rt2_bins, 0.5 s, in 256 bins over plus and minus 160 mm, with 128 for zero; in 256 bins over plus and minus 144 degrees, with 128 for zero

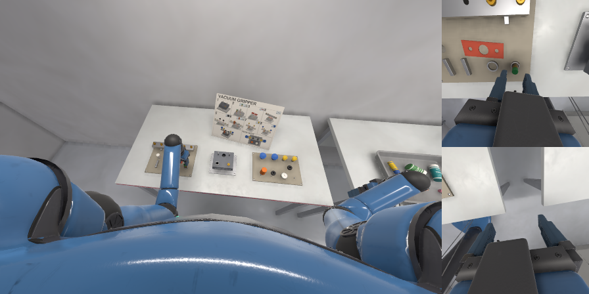R 336 -662 150, 0 0 -100, 0 -100 0, 94. L 451 267 86, 0 0 -100, -21 -98 0, 36. Base. Head 6 59. Camera 97 7 894, 51 5 -86, 10 -99 0

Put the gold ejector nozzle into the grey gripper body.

0 128 128 128 128 128 128 0 126 130 106 128 128 128 155 128 128 128 128 128
